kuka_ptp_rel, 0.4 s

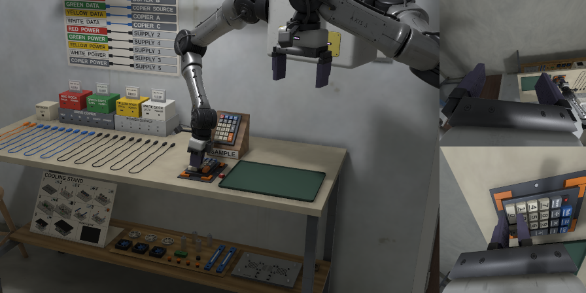R joints -25 63 -42 115 13 -60 133, 140 -398 57, 6 -17 -98, -95 -30 0, 18. L joints 77 41 -58 102 85 -115 57, 523 225 538, 0 0 -100, 0 -100 0, 94. Torso joints 587. Base. Camera 1516 783 800, -74 -58 -35, -62 79 1

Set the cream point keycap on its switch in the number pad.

R: PTP_REL {A1 0.29, A2 -0.38, A3 -0.15, A4 -0.85, A5 0.50, A6 0.68, A7 -0.60}
R: GRIP(31.7)
